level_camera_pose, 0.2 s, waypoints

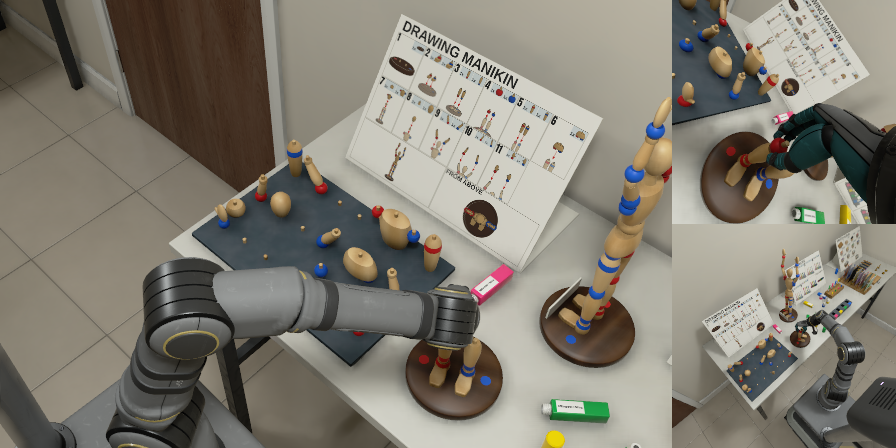R 159 957 625, 2 100 2, 37 -2 93, 20, tips 13 22 105, 20 54 106, 5 55 105. Base. Camera 1885, -1 76 65, 100 1 0
R540739406502600502537498593020t500500500i500500500m500500500 B500500500

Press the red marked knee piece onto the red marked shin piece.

R540739406502600502537498593024t500497500i500502500m500502500
